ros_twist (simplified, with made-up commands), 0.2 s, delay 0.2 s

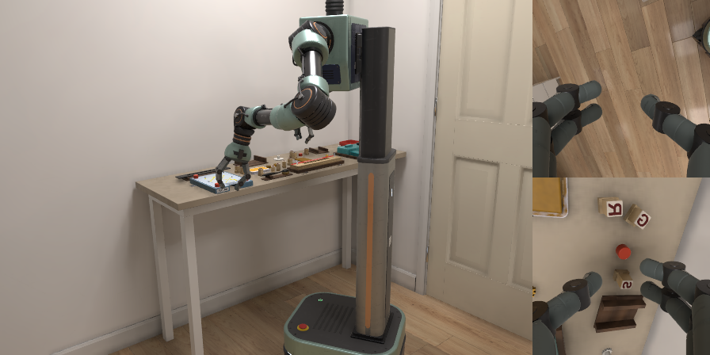R 381 -576 101, 25 -27 -93, 89 -32 33, 34, tips 0 -26 146, 12 25 146, -12 25 146. L 308 371 113, 26 15 -96, -74 -60 -29, 35, tips 0 27 146, 12 -26 147, -12 -25 146. Base. Camera -436 1719 539, 40 -88 -26, -91 -40 -3

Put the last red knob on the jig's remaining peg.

right_twist: {linear: {x: 0.038, y: -0.053, z: -0.079}, angular: {x: 0.46, y: 0.40, z: -0.03}}
right_gripper: {position: 0.034}
right_thumb: {thumb_x: 0.000, thumb_y: 0.000, thumb_z: 0.000}
right_index: {index_x: 0.000, index_y: 0.000, index_z: 0.000}
right_middle: {middle_x: 0.000, middle_y: 0.000, middle_z: 0.000}
left_twist: {linear: {x: 0.000, y: 0.000, z: 0.000}, angular: {x: 0.00, y: 0.00, z: 0.00}}
left_gripper: {position: 0.035}
left_thumb: {thumb_x: 0.000, thumb_y: 0.000, thumb_z: 0.000}
left_index: {index_x: 0.000, index_y: 0.000, index_z: 0.000}
left_middle: {middle_x: 0.000, middle_y: 0.000, middle_z: 0.000}
cmd_vel: {linear: {x: 0.000, y: 0.000}, angular: {z: 0.00}}
